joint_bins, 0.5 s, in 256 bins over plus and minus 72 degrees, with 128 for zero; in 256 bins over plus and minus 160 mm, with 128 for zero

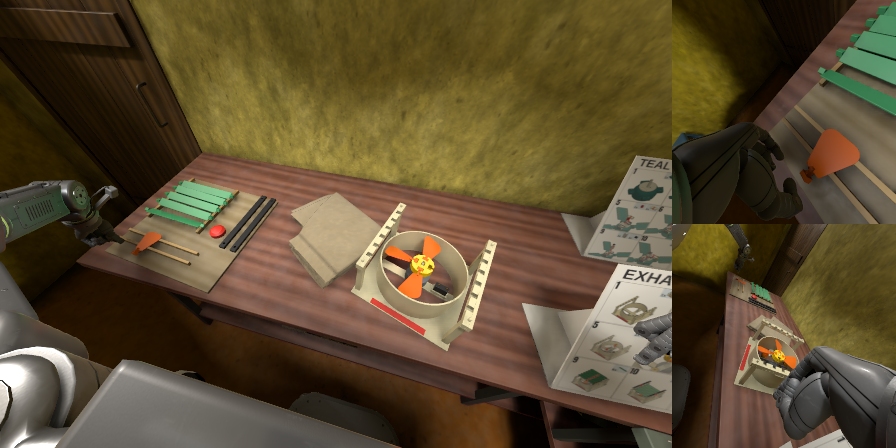R joints 27 139 -50 134 -8 40 98, 287 -338 1083, -3 12 -99, 67 74 7, 0, tips 18 37 68, 14 40 105, 5 37 63, -9 34 55, -19 32 50. L joints 87 79 -123 47 103 -54 50, 368 716 870, -5 -36 -93, -15 -92 37, 15, tips 14 -20 91, 14 -58 92, 5 -37 62, -8 -34 56, -18 -33 50. Torso joints 745. Base. Head 14 49. Camera 128 21 1413, 64 16 -75, 24 -97 0

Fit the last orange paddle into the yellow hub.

128 128 128 128 128 128 128 0 128 128 128 128 128 128 128 128 128 128 128 128 128 128 128 125 127 128 129 128 130 131 46 128 128 128 128 128 128 128 128 128 128 128 128 128 128 128 128 128 128 128 128 128
